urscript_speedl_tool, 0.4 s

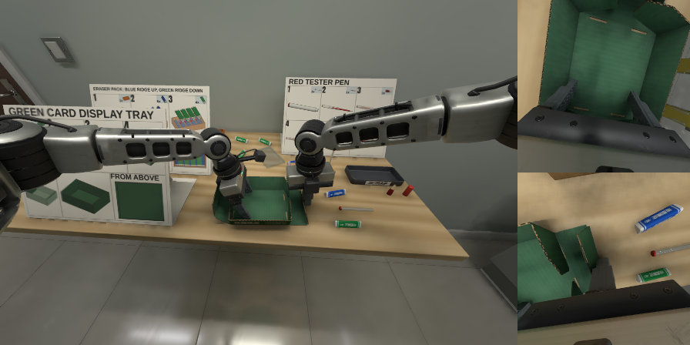R 142 388 335, 13 99 0, 99 -13 -1, 0. L -33 396 339, 32 95 0, -1 0 -100, 92. Base. Head 0 40. Camera 412, 0 64 77, 100 0 0

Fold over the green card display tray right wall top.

speedl(in_tool([0.001, -0.004, 0.026, 0.13, 0.01, 0.00]), a=5) # right
rq_move(253) # right
speedl(in_tool([0.000, 0.000, 0.000, 0.00, 0.00, 0.00]), a=5) # left
rq_move(42) # left
set_base([0.000, 0.000, 0.000])
set_head([0.00, 0.00])
